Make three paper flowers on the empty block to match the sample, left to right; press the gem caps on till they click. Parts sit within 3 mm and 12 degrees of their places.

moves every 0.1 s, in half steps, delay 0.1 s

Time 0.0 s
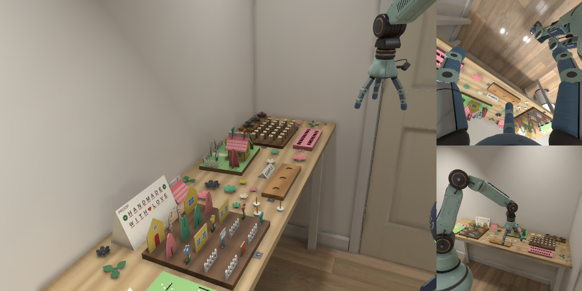C523 R636590529500600500473500404142t500418647i571541647m429541647e646484454

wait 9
R498500498t500501500i499500500m501500500
R489500493t500512500i490494500m510494500
R478502487
R463504479500502500500t500510499i491495499m509495499
R446506471t500507499i491495499m509495499
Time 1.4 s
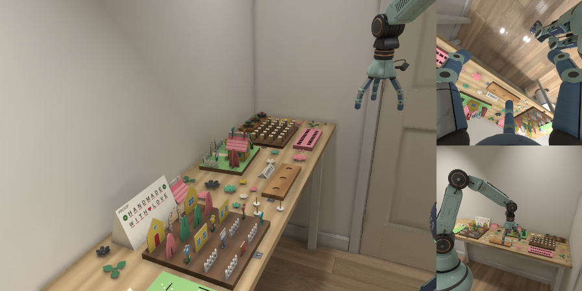C523 R634590528500600500473500404128t500428647i563536647m437536647e646484453

R430512461500504500500t500506500i490495500m510495500
R421520454t500506500i490494500m510494500
R419526454500504502500t500506500i489494500m511494500
R419530454t500507500i490494500m510494500
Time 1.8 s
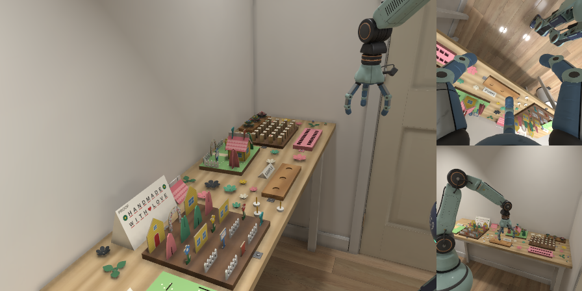C523 R620593520501600500471500404107t500436647i552530647m448530647e643484450

R419536454498504502500t500508500i490494500m510494500
R422538456t500508500i490494496m510494496
R424542457500504500500t500509500i490494492m510494492
R424544457t500509500i488493487m512493487
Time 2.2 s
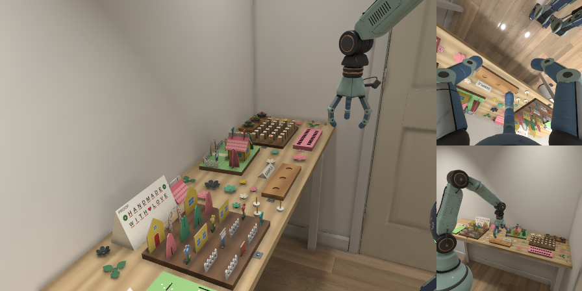C523 R602600510500600500469500405081t500445646i539523646m461523646e637485450

R424546455500504502500t500510498i489494490m511494490
R424546457t500512493i490494494m510494494
R424546457498504502500t500512490i491495498m509495498
R424548457t500512489i489493499m511493499
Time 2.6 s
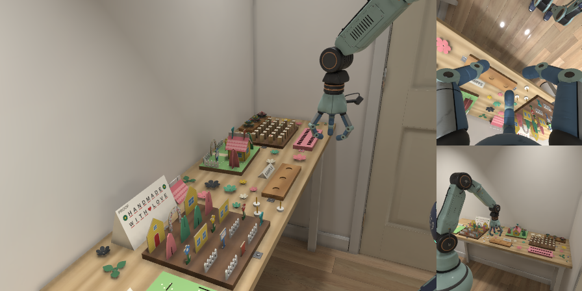C523 R585610501501600500466501406052t500458644i526515634m474515634e628489452

R426548457500504502500t500510492i490494499m510494499
R426548457t500508496i495497500m505497500
R428548457498504502500t500506499i496498500m504498500
R426546459t500505500i498499500m502499500
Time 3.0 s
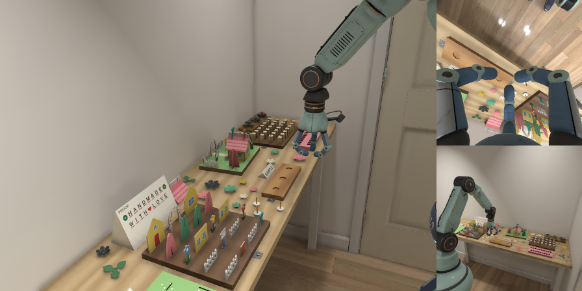C523 R569621491501600500464501407025t500472633i515508633m485508633e616495453

R426546457500504500500t500505500
R424544455t500507500
R424542455500502502500t500506500
R424540455500504502500t500506500
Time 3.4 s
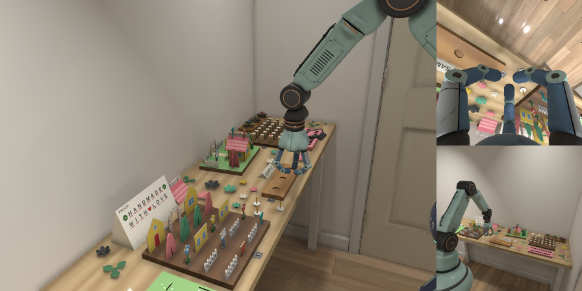C523 R550632481501600500461501408017t500480633i513508633m487507633e600507452

R424538457500504502500t500501499i498499499m502499499
R424536457498504502500t500503498i495497497m505497497
R430528461t500501500i501500500m499500500
R443520467500502502500i502501501m498501501
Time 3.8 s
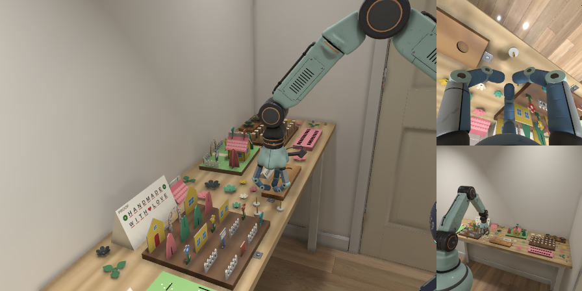C523 R535639472501600500458500409013t500483632i511507632m489507632e592515450

R458514475
R474508483
R487504492
hold
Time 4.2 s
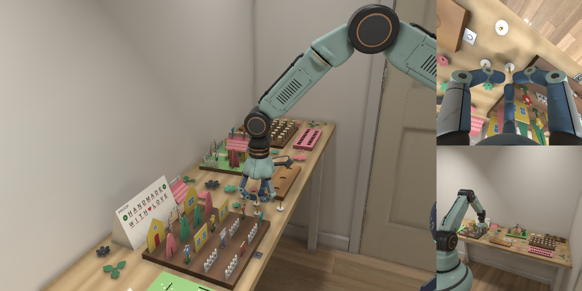C523 R525643467500600500458500409014t500484633i513507632m487507633e586521447

hold
hold
R498512502
R499526504
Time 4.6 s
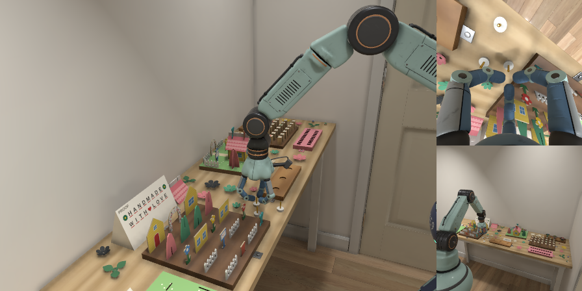C523 R525643467500600500458500409014t500484633i513507633m487507633e586521447

R498534502
R500534500
R500528500
R500518500t500505500i496498500m504498500
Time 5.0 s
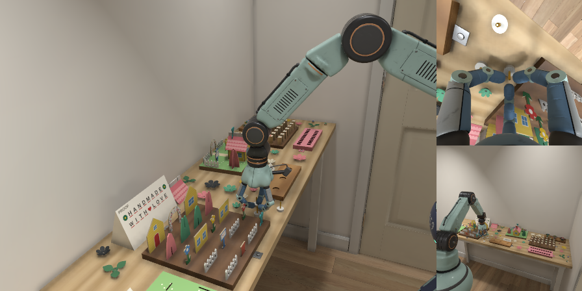C523 R525650467500600500458500409014t500484633i513507633m487507633e584526448

R500510500
Rt500505500i495498500m505498500
Rt500505500i495497500m505497500
Rt500505500i496497500m504497500
